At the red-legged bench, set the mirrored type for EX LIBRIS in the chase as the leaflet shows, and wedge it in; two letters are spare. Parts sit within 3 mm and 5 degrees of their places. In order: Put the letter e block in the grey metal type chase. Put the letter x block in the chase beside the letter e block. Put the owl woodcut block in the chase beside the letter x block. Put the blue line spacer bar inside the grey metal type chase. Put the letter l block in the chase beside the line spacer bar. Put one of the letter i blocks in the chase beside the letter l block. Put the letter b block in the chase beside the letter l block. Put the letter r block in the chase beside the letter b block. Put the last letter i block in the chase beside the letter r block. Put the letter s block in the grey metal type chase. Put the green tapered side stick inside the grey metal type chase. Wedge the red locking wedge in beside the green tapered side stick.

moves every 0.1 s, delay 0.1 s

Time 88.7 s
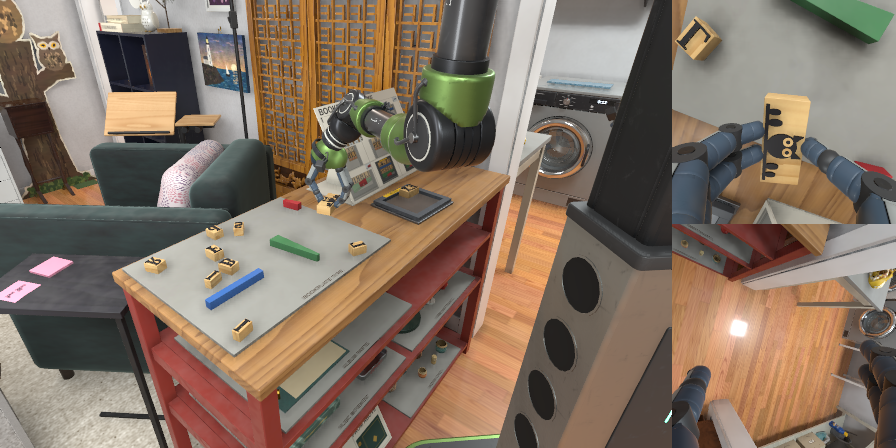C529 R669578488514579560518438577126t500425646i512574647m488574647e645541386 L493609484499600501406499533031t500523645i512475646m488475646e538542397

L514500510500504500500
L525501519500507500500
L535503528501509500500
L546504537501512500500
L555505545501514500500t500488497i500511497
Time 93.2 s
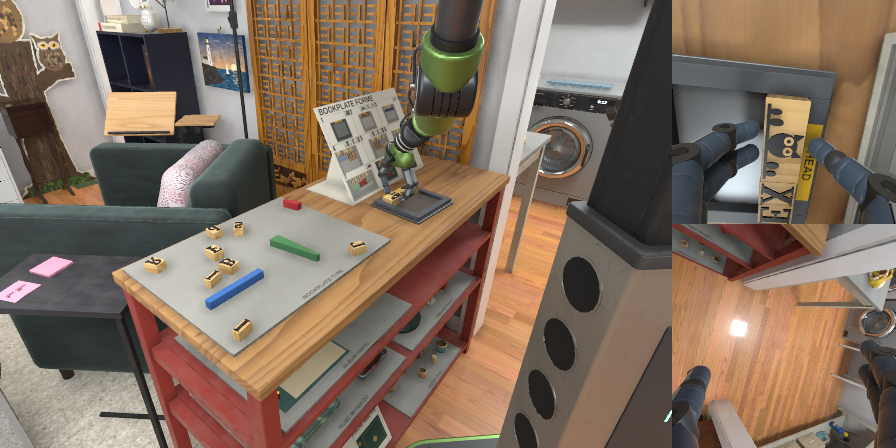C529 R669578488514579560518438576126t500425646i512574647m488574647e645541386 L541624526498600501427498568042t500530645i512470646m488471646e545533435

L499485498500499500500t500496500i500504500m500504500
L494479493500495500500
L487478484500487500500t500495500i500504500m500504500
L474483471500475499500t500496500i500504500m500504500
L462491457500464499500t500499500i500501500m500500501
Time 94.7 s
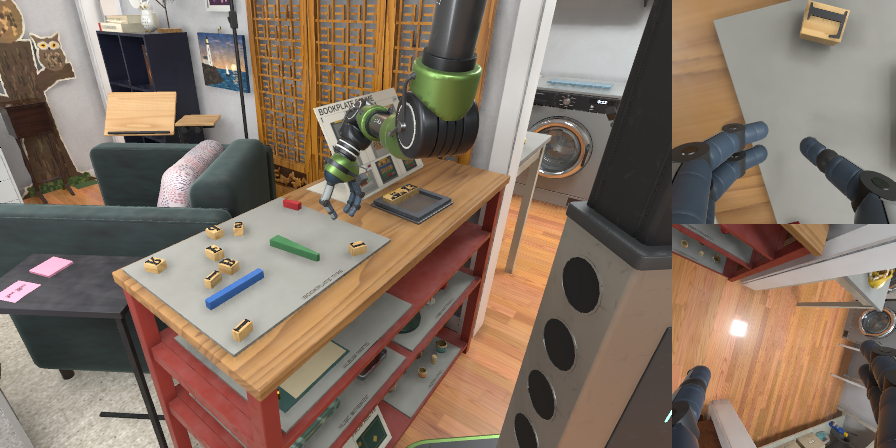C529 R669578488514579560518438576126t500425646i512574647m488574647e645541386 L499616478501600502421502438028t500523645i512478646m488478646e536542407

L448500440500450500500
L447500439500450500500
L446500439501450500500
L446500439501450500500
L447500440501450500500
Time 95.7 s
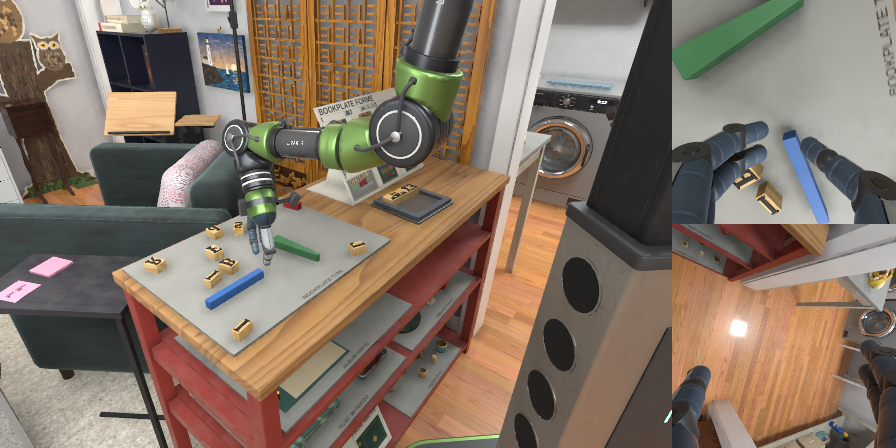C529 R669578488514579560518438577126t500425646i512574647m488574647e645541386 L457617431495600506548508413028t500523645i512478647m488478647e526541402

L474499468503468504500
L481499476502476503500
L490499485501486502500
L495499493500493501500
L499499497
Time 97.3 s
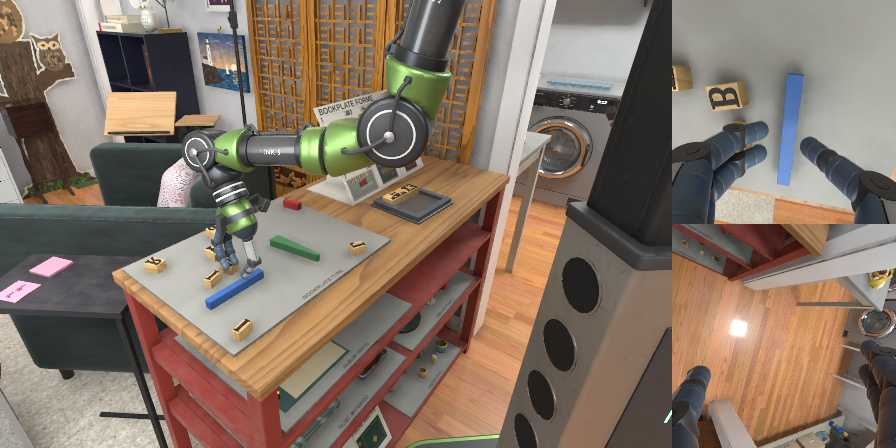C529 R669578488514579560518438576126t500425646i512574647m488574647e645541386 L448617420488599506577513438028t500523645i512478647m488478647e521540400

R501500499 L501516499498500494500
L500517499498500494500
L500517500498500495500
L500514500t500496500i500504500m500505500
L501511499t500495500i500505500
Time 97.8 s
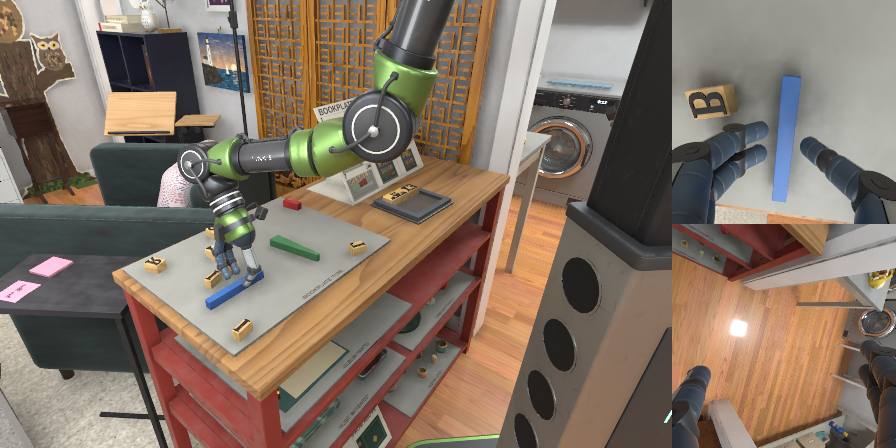C529 R669578488514579560518438576126t500425646i512574647m488574647e645541386 L448623420495600504578506438028t500523645i512478647m488478647e515539402

L501507499t500495500i500505500m500505500
Lt500495500i500505500m500506500
Lt500498500i500502500m500502500
Lt500494498i500505498m500505498
Lt500486494i500511496m500511496
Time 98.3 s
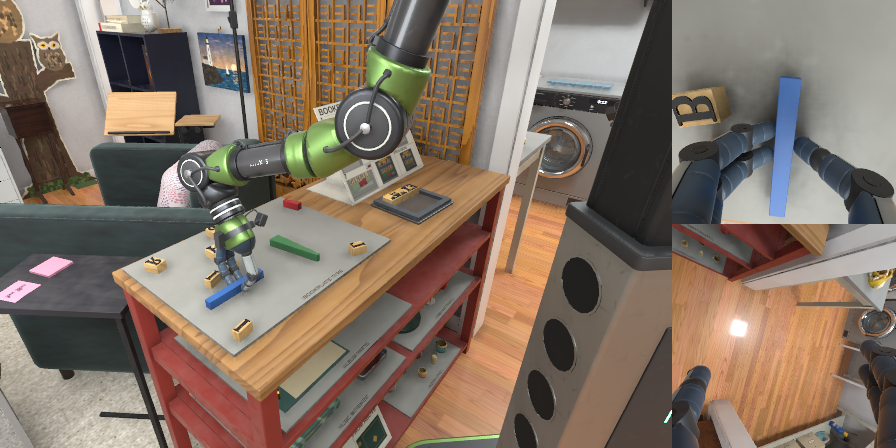C529 R669578488514579560518438576126t500425646i512574647m488574647e645541386 L448626420496600503578505438015t500517645i512484647m488485647e513538403

L501499499t500482491i500515494m500515494
Lt500482492m500515494
L501495499i500515494m500515494
L501488499t500483492
L503480501501503503500m500516493
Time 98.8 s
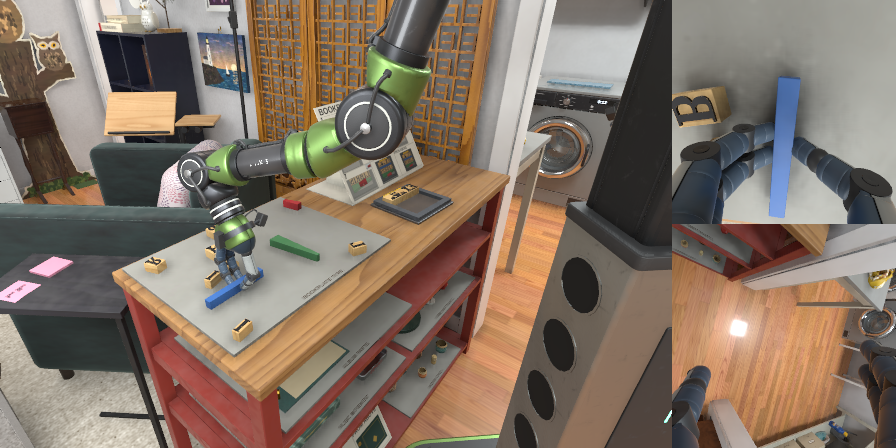C529 R669578488514579560518438576126t500425646i512574647m488574647e645541386 L448626420496600503578505438010t500514644i512486646m488486646e513538403

L507473504503507507500
L515474510503516507500
L524480518502528503500
L532488526499539500500
L537494532498545499500
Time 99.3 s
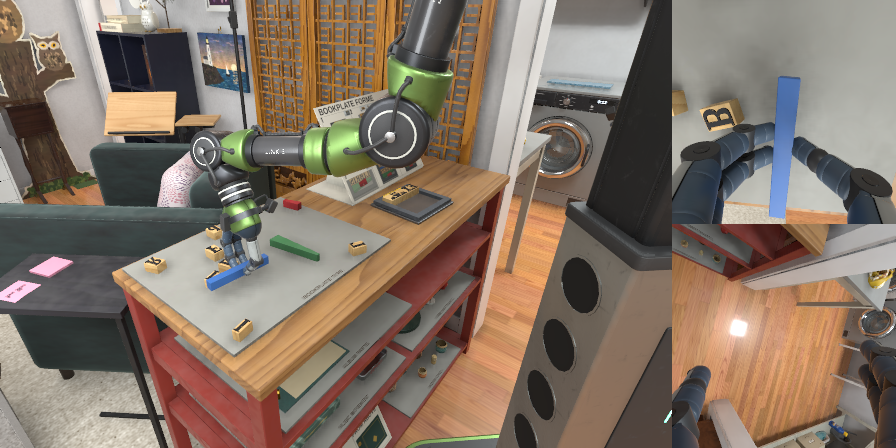C529 R669578488514579560518438576126t500425646i512574647m488574647e645541386 L452617423491599507567511427010t500514644i512486646m488486646e523541401

L542498536498548499500
L546499539498548500500
L552499543499548500500
L557499547498546500500
L560499550498545499500
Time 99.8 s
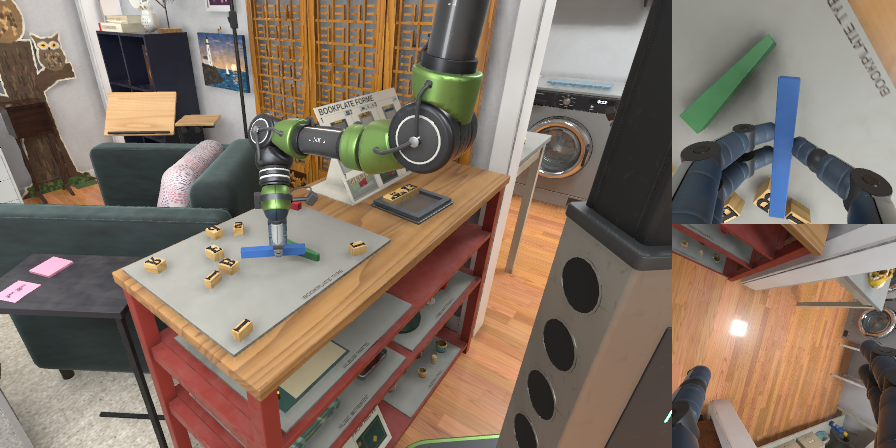C529 R669578488514579560518438577126t500425646i512574647m488574647e645541386 L469616439496600508508508401010t500514644i512486646m488486646e535542398

L561499552498544498500
L562499552498544498500
L562500552498546498500
L561500552499547499500
L560500551499549499500
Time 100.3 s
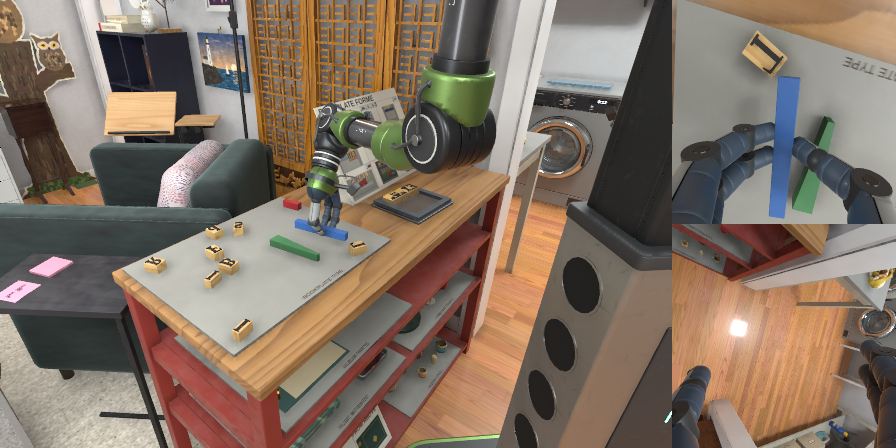C529 R669578488514579560518438577126t500425646i512574647m488574647e645541386 L493615460502600504447504416010t500514644i512486646m488486646e538542397

L560499550499549499500
L560499551499549499500
L560499552499549499500
L561499553499548498500
L562499553499547498500
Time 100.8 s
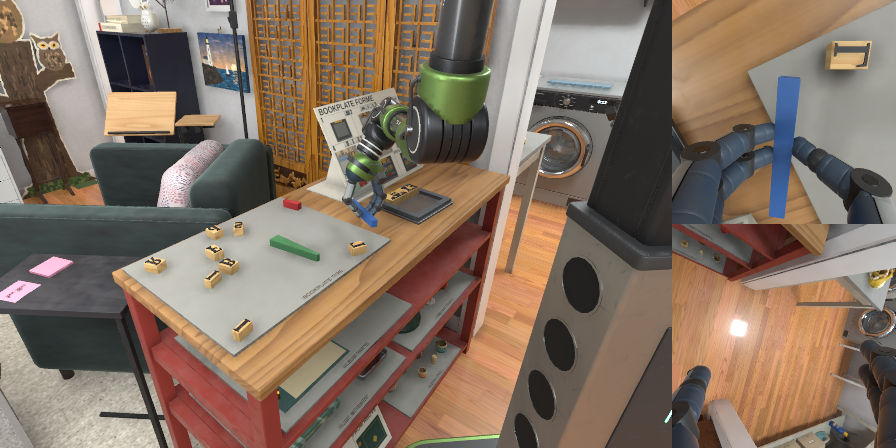C529 R669578488514579560518438576126t500425646i512574647m488574647e645541386 L517616482504600499405503469010t500514644i512486646m488486646e539542403

L563499553498546498500
L562499553499546498500
L560499552499545499500
L555499547500542499500
L547499540500537499500i500516493
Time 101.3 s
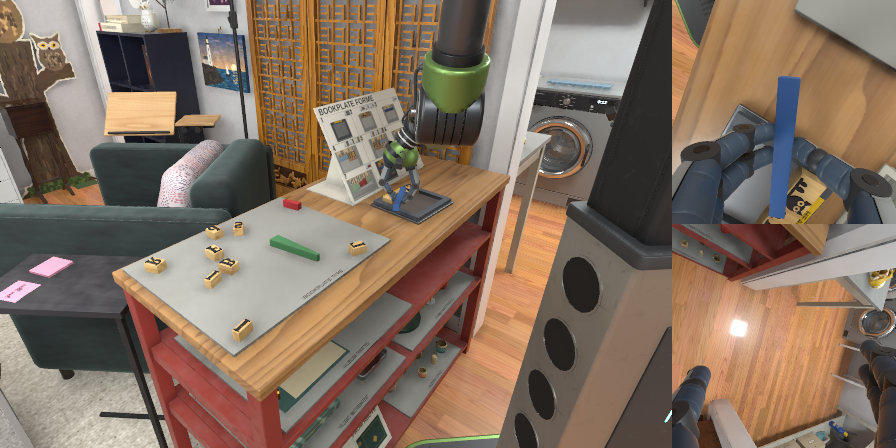C529 R669578488514579560518438577126t500425646i512574647m488574647e645541386 L542616504503600493406505534010t500514644i512486646m488486646e543539418

L536501530500529499500
L523504520500520499500
L513505512501511499500
L505504505501505499500
hold
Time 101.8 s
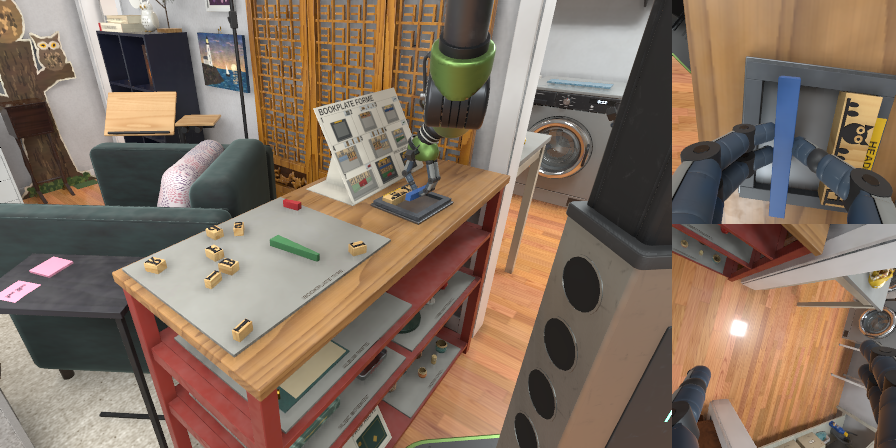C529 R669578488514579560518438577126t500425646i512574647m488574647e645541386 L556617516500600492427506568010t500514644i512486646m488486646e548536428

L500500500
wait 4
L499499499
hold
L498500499
L499500499
hold
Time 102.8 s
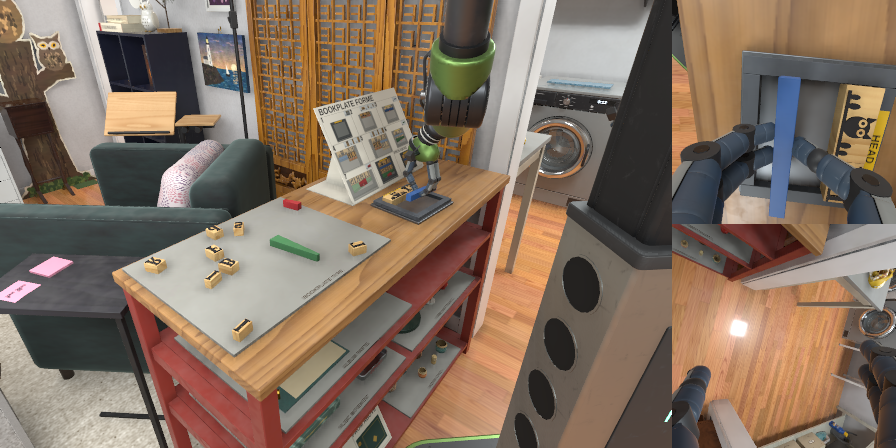C529 R669578488514579560518438576126t500425646i512574647m488574647e645541386 L557618517500600492428506569010t500514644i512486646m488486646e548535429

hold
L499505499500501500500
L499511499
L499515499500501500500
L499514500
L501509501
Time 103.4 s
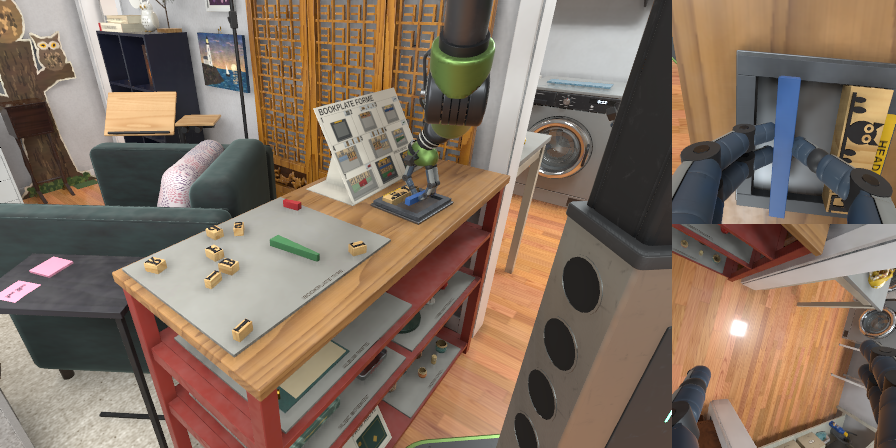C529 R669578488514579560518438576126t500425646i512574647m488574647e645541386 L556621517500600492428506569010t500514644i512486646m488486646e549535430

L502505502
L502503501501500499500
L501502500502500499500
L500502499503500497500
L499503498504500497500
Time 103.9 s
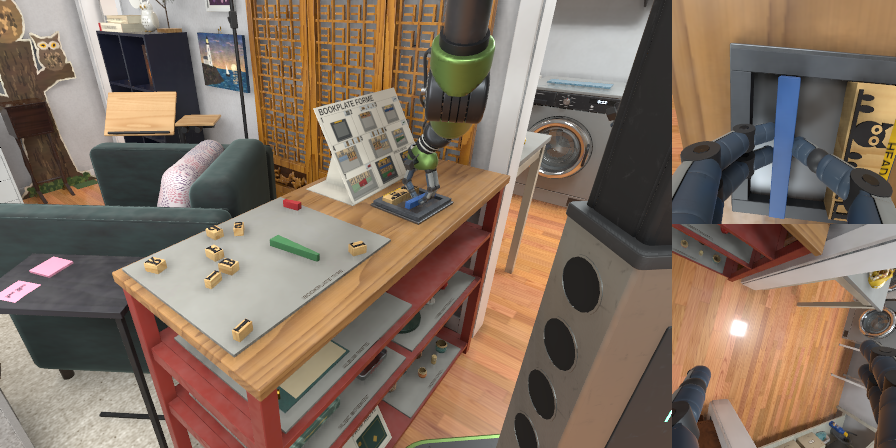C529 R669578488514579560518438576126t500425646i512574647m488574647e645541386 L557624517501600493428505570010t500514644i512486646m488486646e549534431

L499504498
L499504498t500488495i500513495m500513495
L499503499t500496499i500504499m500504499
L499502499t500501500i500499500m500499500
L499501499t500502500i500498500m500498500
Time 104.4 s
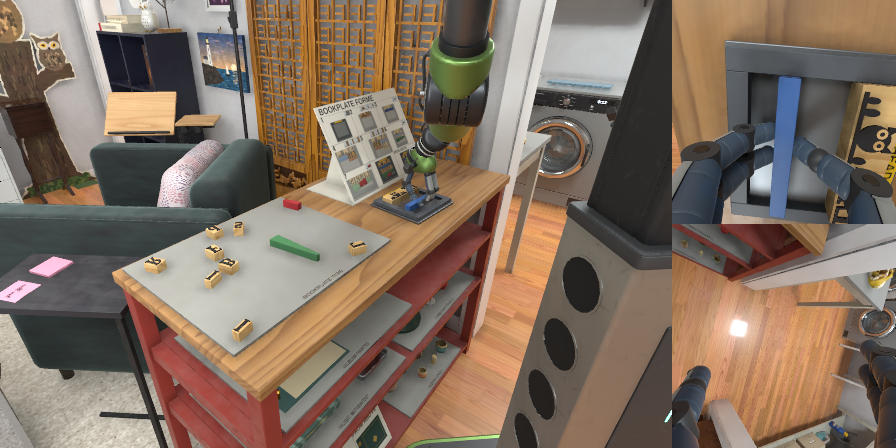C529 R669578488514579560518438577126t500425646i512574647m488574647e645541386 L557625517503600496428505570012t500515644i512486646m488486646e548535429

Lt500503500i500497500m500497500
Lt500503500i500497500m500497500
hold
Lt500502500i500497500m500497500
Lt500503500m500497500
L500499499503500502500t500505501i500495500m500495500
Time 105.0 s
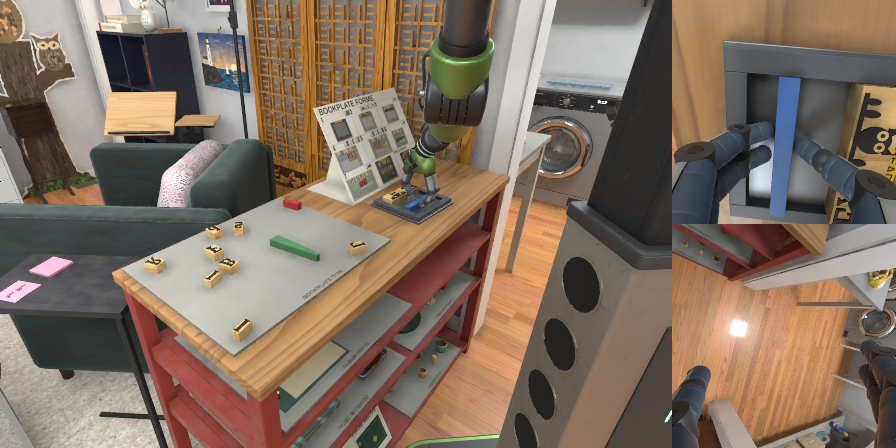C529 R669578488514579560518438576126t500425646i512574647m488574647e645541386 L557626517503600496428505570020t500519644i512482646m488482646e548535430

L500497499508500507500t500505501
L501496499513500512500t500506501i500494501m500494501
L502496501516500516500t500505500m500495500
L502496504517500517500t500506500i500494500m500494500
L502496507517500516500
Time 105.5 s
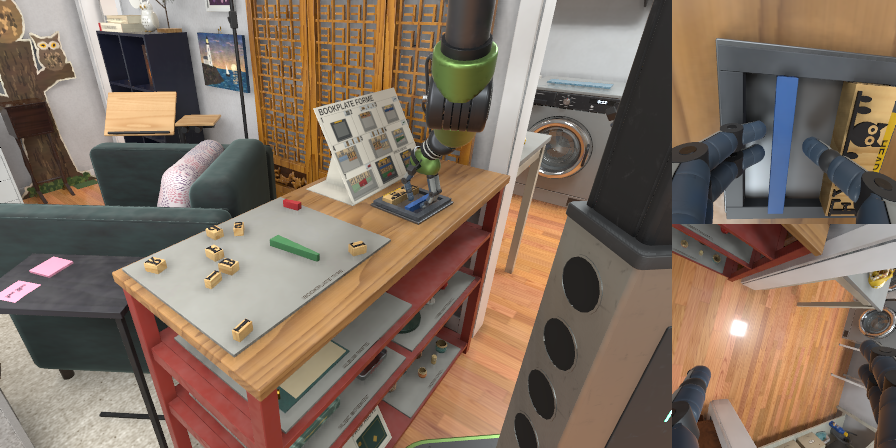C529 R669578488514579560518438576126t500425646i512574647m488574647e645541386 L556625517492599507429489569034t500526645i512475647m488475647e549537425

L500496509514500514500t500506500i500494500m500494500
L496495511511501510500t500504500
L491496512507501506500m500497500
L487497513
L485499514
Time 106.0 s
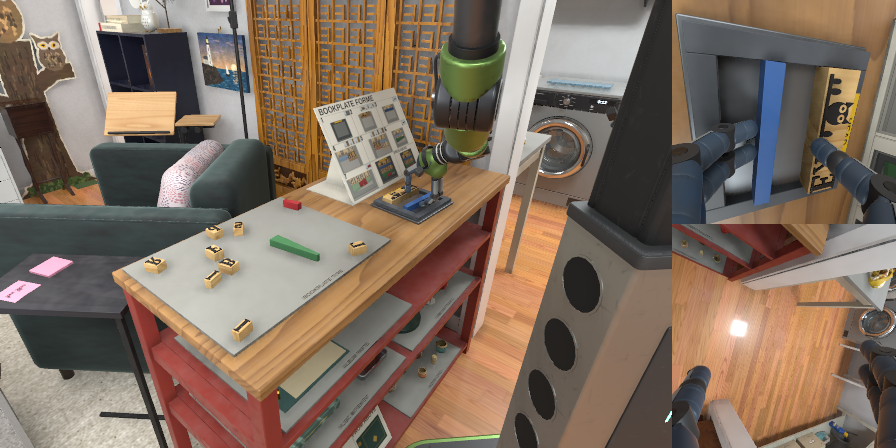C529 R670578488514579560518438577126t500425646i512574647m488574647e645541386 L555623522475593525433464565047t500533645i512469647m488468647e552536426

L485499514
L486499513
L488499511
L491499507
hold
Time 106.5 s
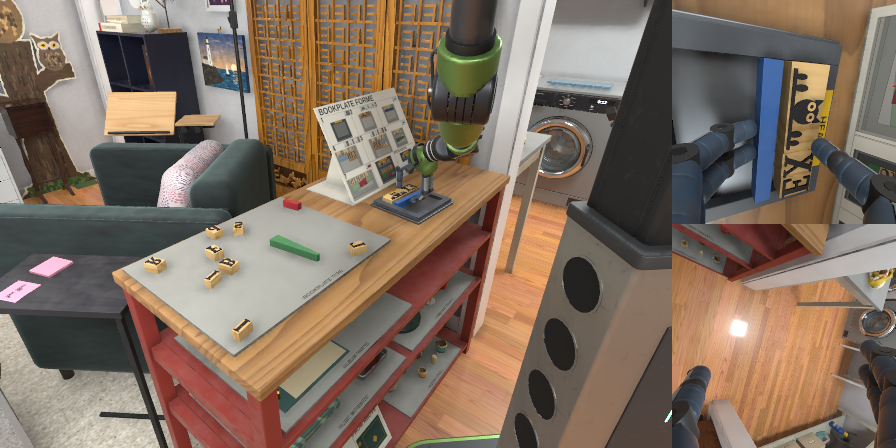C529 R669578488514579560518438576126t500425646i512574647m488574647e645541386 L550623528474593526434463565047t500533645i512468647m488468647e552534431

L497499501
hold
hold
hold
L501499498
L502498497
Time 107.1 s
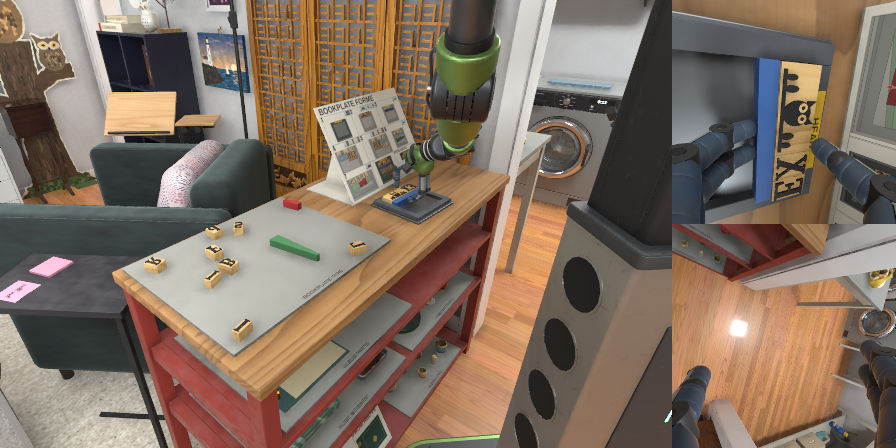C529 R669578488514579560518438576126t500425646i512574647m488574647e645541386 L548623529474593526434463565048t500533645i512468647m488468647e552534432

L502492497
L501484497500499500500
L499476496501494500500
L496473494501486499500
L493478491503474497500
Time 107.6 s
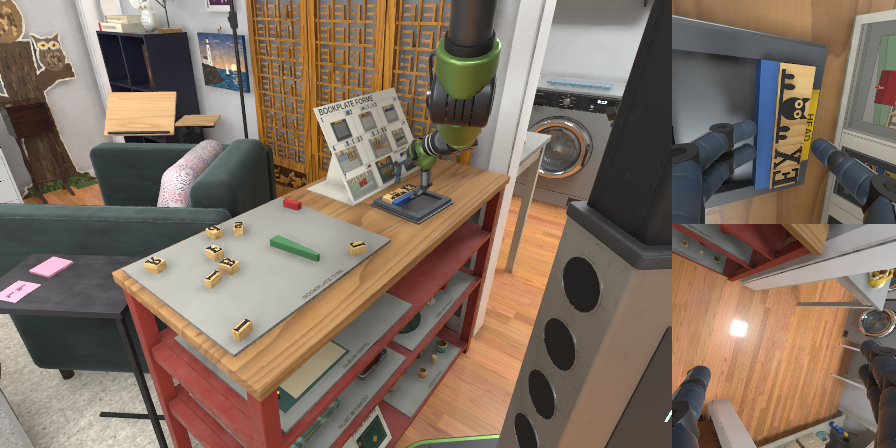C529 R669578488514579560518438576126t500425646i512574647m488574647e645541386 L549618528473593526431463563048t500533645i512468647m488468647e551535429

L490487487505462495500
L489495486506455493500
L488498485507451492500
L487499486508451491500
L486499485509450490500
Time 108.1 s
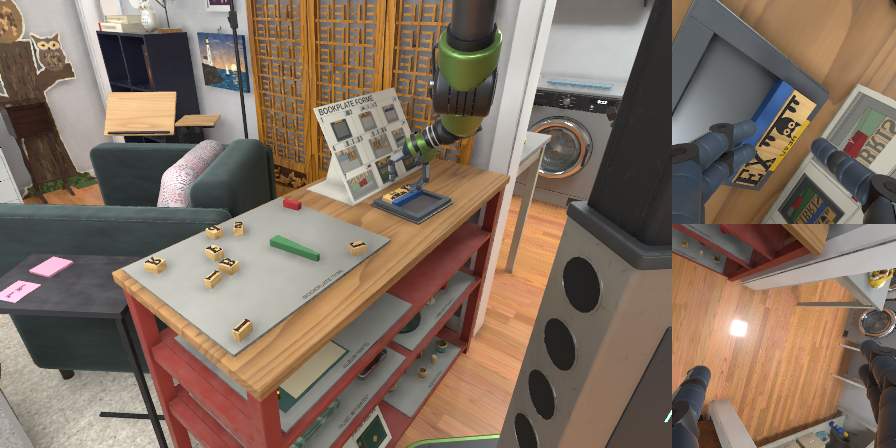C529 R669578488514579560518438577126t500425646i512574647m488574647e645541386 L545614523470594517407467514048t500533645i512468647m488468647e553532435

L486499485510451488500
L485499485511451487500
L486499486511452486500
L486500486512452485500
L486500486512453484500
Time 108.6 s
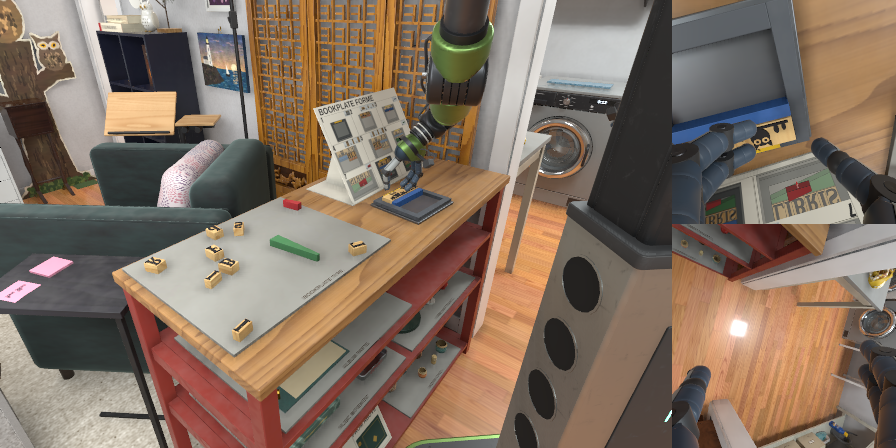C529 R669578488514579560518438576126t500425646i512574647m488574647e645541386 L540614517477596514417487446048t500533645i512468647m488468647e551529441

L486500485512454483500
L485499483512454482500
L485500481511455481500
L485500479510455480500
L485500477509455480500
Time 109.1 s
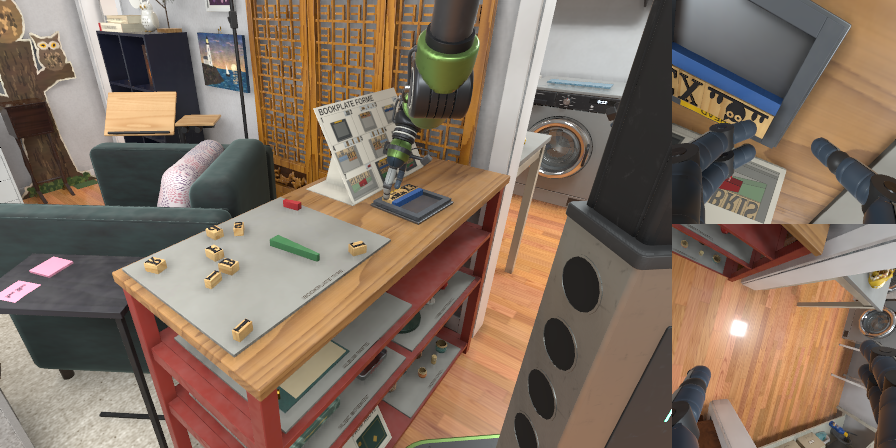C529 R669578488514579560518438577126t500425646i512574647m488574647e645541386 L534614511490598520468515407048t500533645i512468647m488468647e542533435

L484500473507454480500
L483500469505454480500
L482500465502454480500
L482500462500454480500
L482500458497453482500
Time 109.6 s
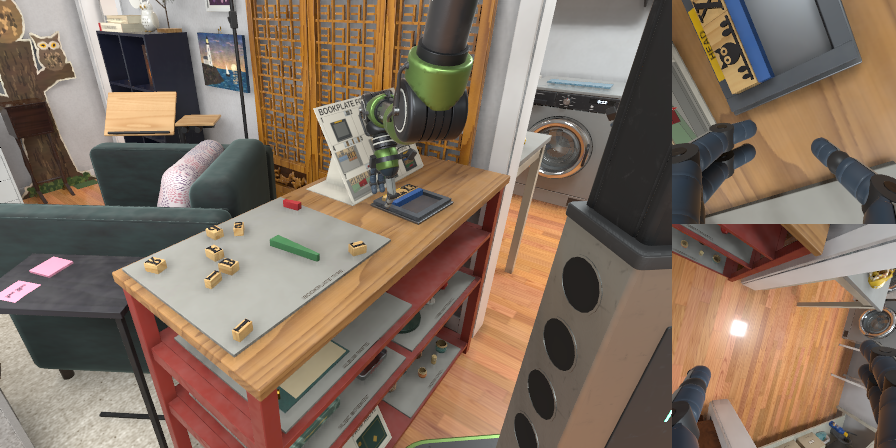C529 R669578488514579560518438576126t500425646i512574647m488574647e645541386 L528615499502597525536523410048t500533645i512468647m488468647e535539419

L481500456495453484500
L481500454492452486500
L481500453491452488500
L481500452489451491500
L482500453489451494500
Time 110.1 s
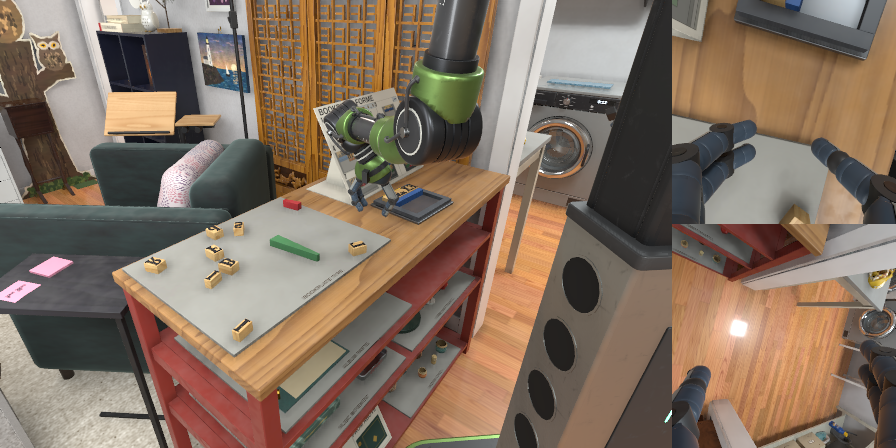C529 R669578488514579560518438576126t500425646i512574647m488574647e645541386 L520615481507598520588504453048t500533645i512468647m488468647e536542403

L482500454488451497500
L483500455488451499500
L483500457488453501500
L485500461489456502500
L488500469491465503500
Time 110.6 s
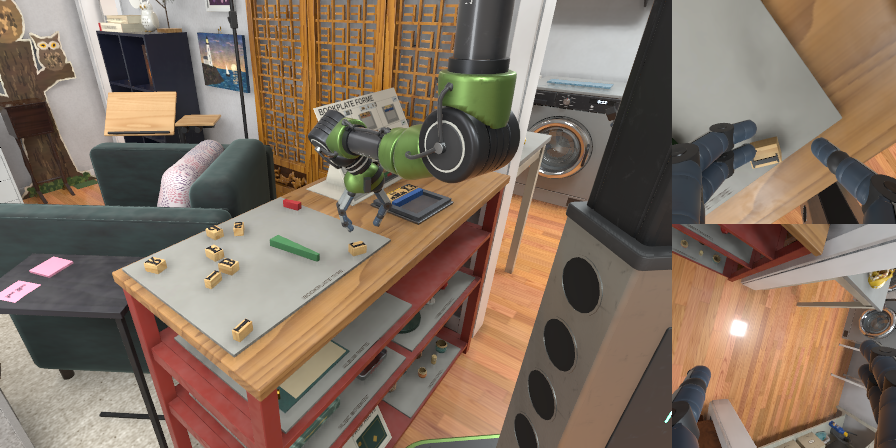C529 R669578488514579560518438576126t500425646i512574647m488574647e645541386 L513615463501600506598498520048t500533645i512468647m488468647e543542388

L491500477493474503500
L495500486496485502500
hold
hold
hold
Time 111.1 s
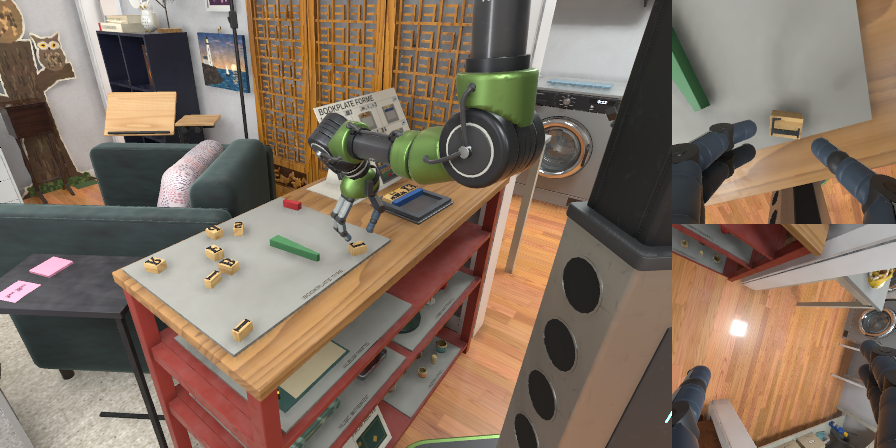C529 R669578488514579560518438576126t500425646i512574647m488574647e645541386 L510615455498600498588503548048t500533645i512468647m488468647e549541382

hold
L500505500500501500500
L500510500500502500500
L500515500
L500517500
L500517499
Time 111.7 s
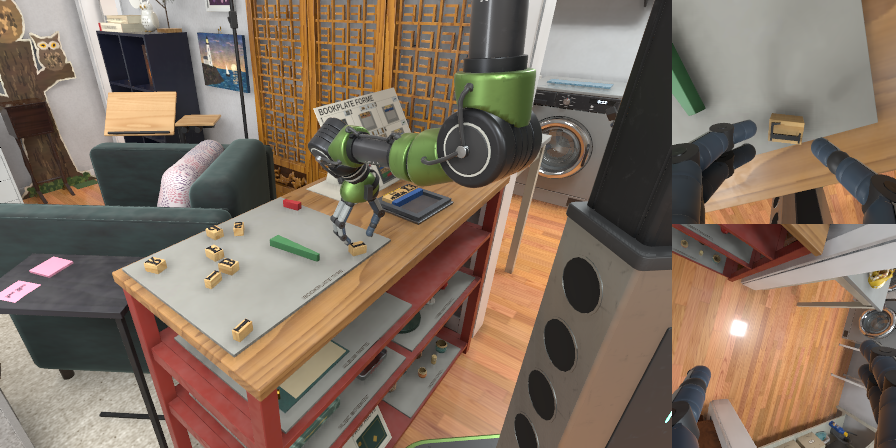C529 R669578488514579560518438576126t500425646i512574647m488574647e645541386 L510619456498600498589503546048t500533645i512468647m488468647e548541383

L500515499t500496500i500505500m500504500
L500511499t500495500m500505500
L500507499i500505500m500505500
Lt500495500i500505500m500505500
Lt500495500i500505500m500505500
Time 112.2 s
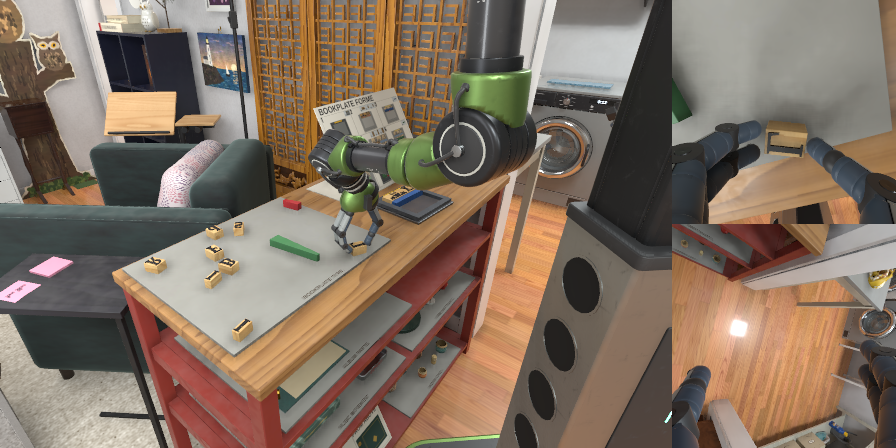C529 R669578488514579560518438576126t500425646i512574647m488574647e645541386 L510624455498600498589503546039t500528645i512473647m488472647e547542384

Lt500494499i500505499m500504499
Lt500486496i500511497m500511497
Lt500481493i500515495m500515495
Lt500484494i500513496m500513496
L500496499t500486496m500512497
L500488499t500487496
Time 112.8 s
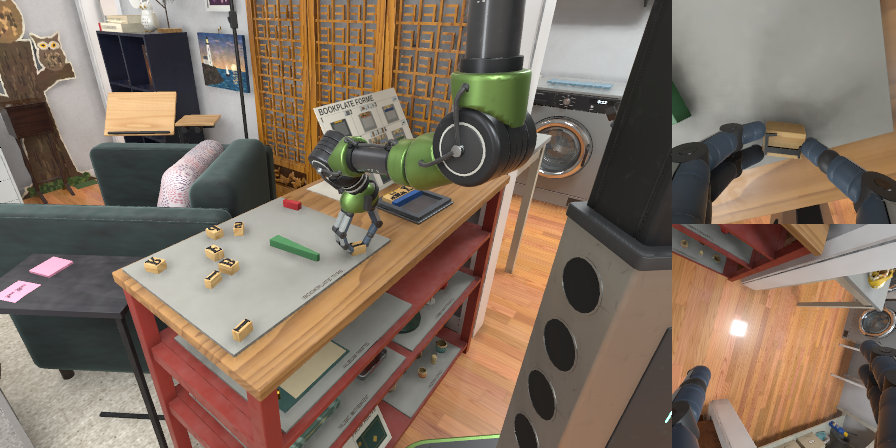C529 R669578488514579560518438576126t500425646i512574647m488574647e645541386 L510624455498600498589503546030t500523644i512476646m488476646e547542384

L501480501501503500500t500488496i500512497
L504473504501508500500m500511497
L510474510502518500500i500511497
L516481517504531501500
L520489523506541501500t500489497
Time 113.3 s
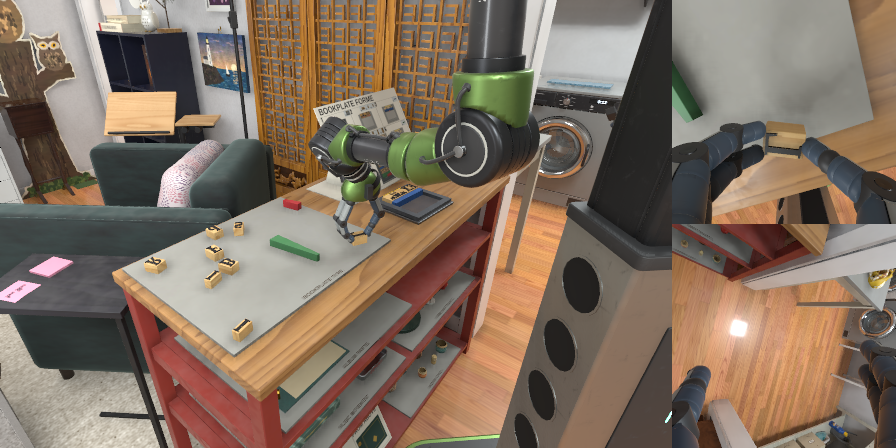C529 R669578488514579560518438576126t500425646i512574647m488574647e645541386 L511617457497600500592503539031t500524645i512476646m488476646e547542383

L523495527507547502500
L525498528507549503500
L525499529508549504500
L526499529508549506500
L526499529509549507500
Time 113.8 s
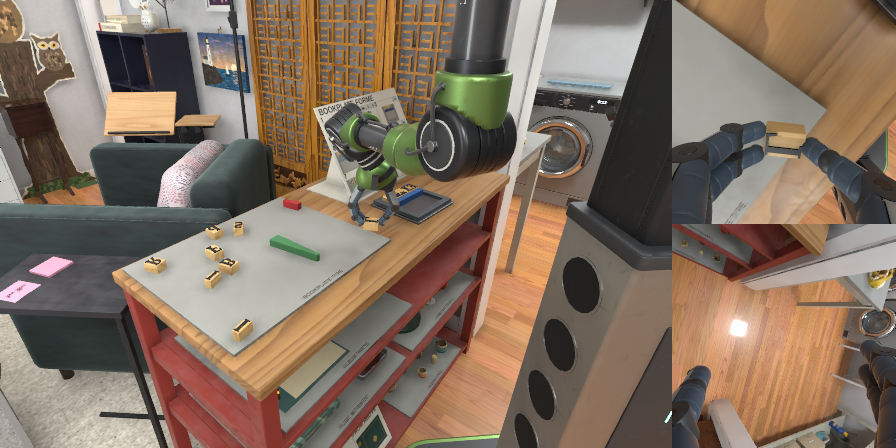C529 R669578488514579560518438577126t500425646i512574647m488574647e645541386 L520614468496599511597506477031t500524645i512476646m488476646e542542389

L526499529509550508500m500510498
L525499528508549509500
L525499529507549510500
L525499528505549511500
L525499528504549512500t500490497i500510497m500509497
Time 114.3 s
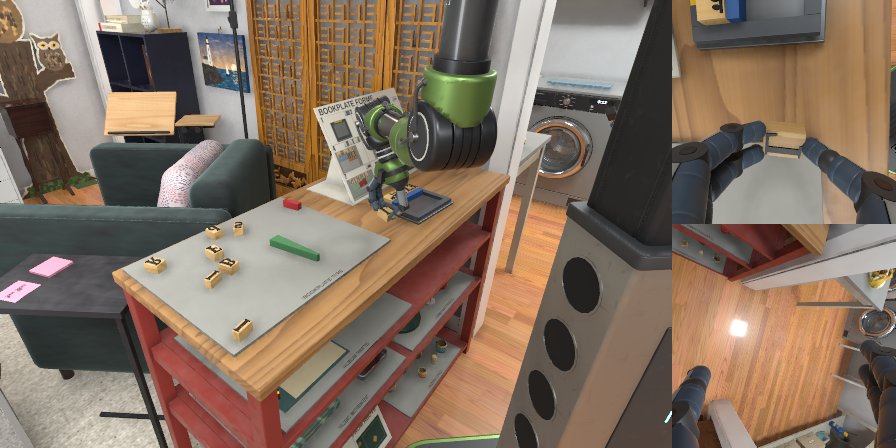C529 R669578488514579560518438577126t500425646i512574647m488574647e645541386 L530614481497597525558522422031t500524645i512476646m488476647e539542397

L524499528502549513500
L524499527501549513500i500509498
L524499527499549513500m500509498
L524499526497549512500
L523499526496549512500t500489497i500510497
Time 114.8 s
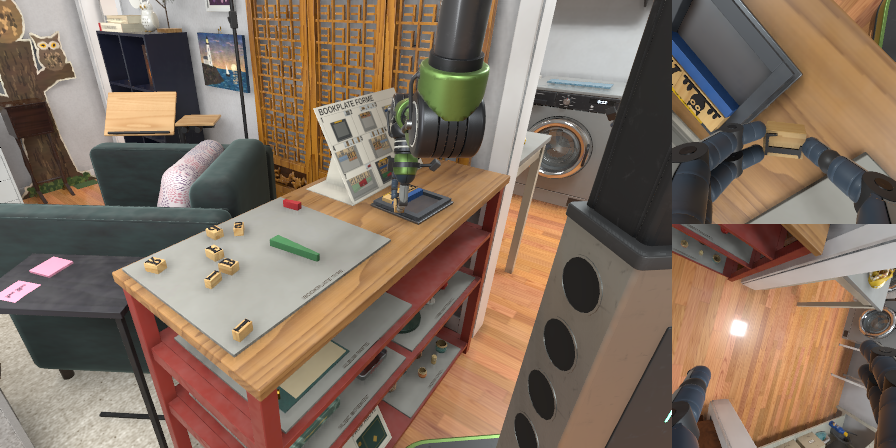C529 R669578488514579560518438577126t500425646i512574647m488574647e645541386 L540614493499596529490529405031t500524645i512476646m488476646e540541408

L523499526495549512500
L523499526494549511500
L523499526494549510500
L522498526493550509500
L522498525493550508500
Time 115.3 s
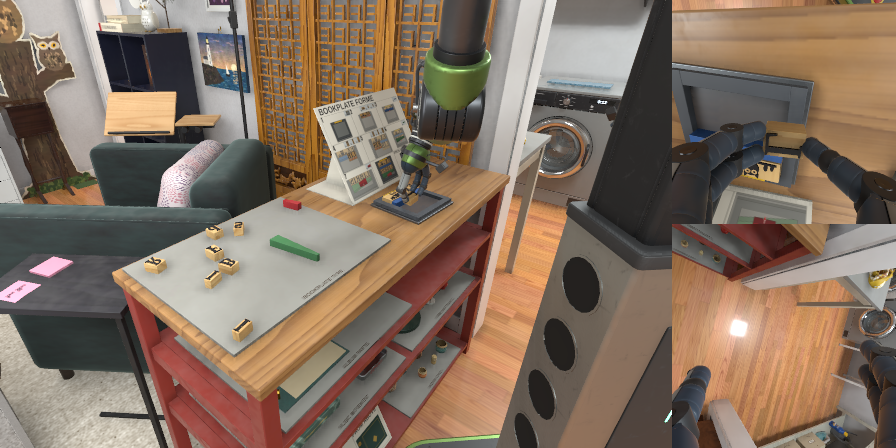C529 R669578488514579560518438577126t500425646i512574647m488574647e645541386 L549614504502598521427516433031t500524645i512476646m488476646e545538421

L522498526493550508500
L522499525494550507500
L523499526494550506500
L522499525494550504500
L523499526495551503500
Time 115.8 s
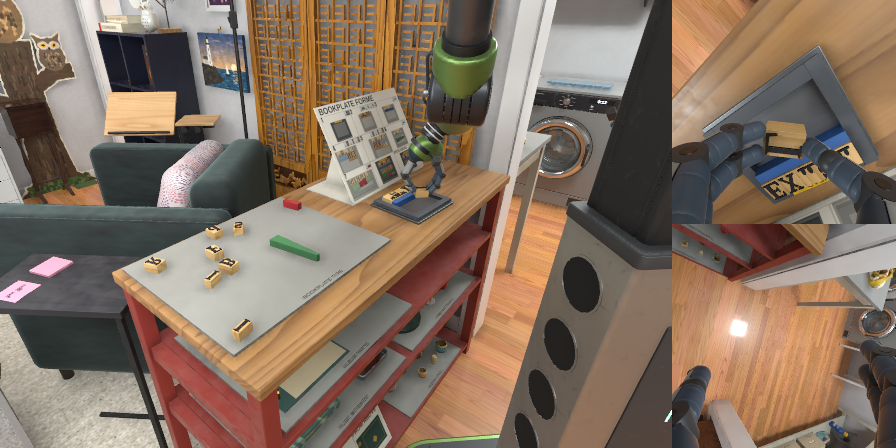C529 R669578488514579560518438577126t500425646i512574647m488574647e645541386 L558614515503600509400503497031t500524645i512476646m488476646e550534430

L521500525495549502500
L520501524495547502500
L516504520496538501500
L511508512498526500500
L506509506500514500500
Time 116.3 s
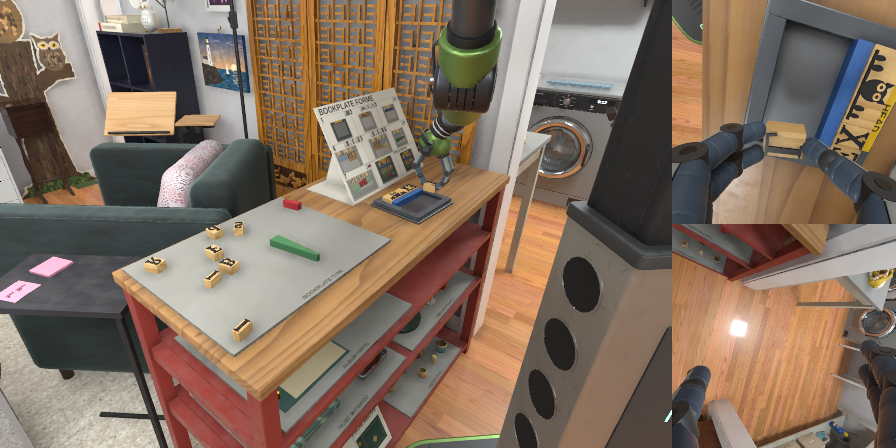C529 R669578488514579560518438576126t500425646i512574647m488574647e645541386 L567615525502600499420503560031t500524645i512476646m488476646e554530438

hold
hold
hold
hold
L500505500500499499500
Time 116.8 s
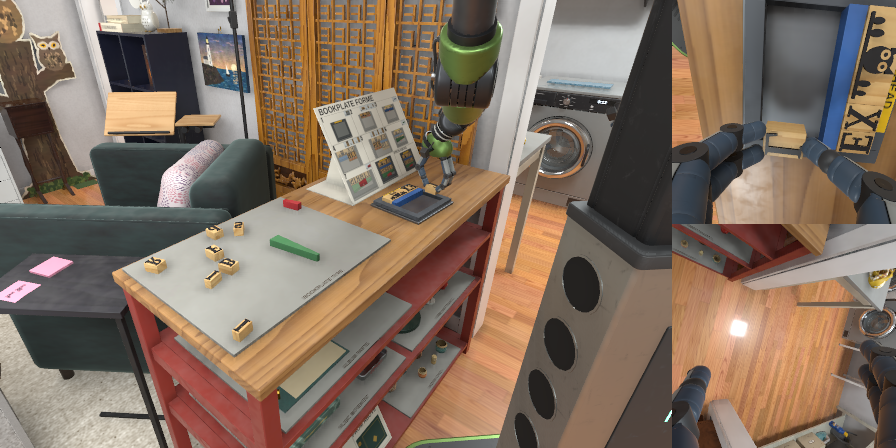C529 R669578488514579560518438576126t500425646i512574647m488574647e645541386 L568617527502600498428503569031t500524645i512476646m488476646e554529439

L501511501
L501515501500499500500
L501515501t500490498i500509498
L502511501
L502508501t500493498i500507498m500507498
